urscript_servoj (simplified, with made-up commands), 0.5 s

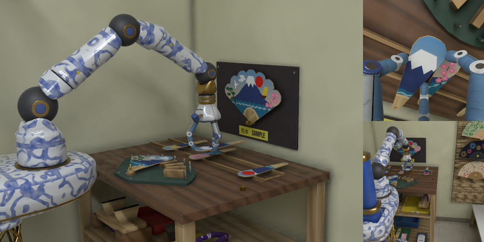R joints 12 46 7 78 -7 56 -90, 611 -84 68, 0 -2 -100, 8 100 -2, 71, tips 0 -37 147, 40 25 146, -39 24 147. Torso joints 523. Base. Camera -391 -1358 473, 56 80 -19, 82 -58 -3
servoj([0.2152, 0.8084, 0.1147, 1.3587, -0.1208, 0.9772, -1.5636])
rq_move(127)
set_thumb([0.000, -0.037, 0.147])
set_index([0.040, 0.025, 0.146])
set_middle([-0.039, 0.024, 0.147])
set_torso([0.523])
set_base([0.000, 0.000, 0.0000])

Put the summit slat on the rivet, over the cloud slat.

servoj([0.1330, 0.7267, -0.0175, 1.4753, 0.0022, 0.9298, -1.0286])
rq_move(154)
set_thumb([0.000, -0.033, 0.146])
set_index([0.039, 0.023, 0.146])
set_middle([-0.040, 0.023, 0.147])
set_base([0.000, 0.000, 0.0001])
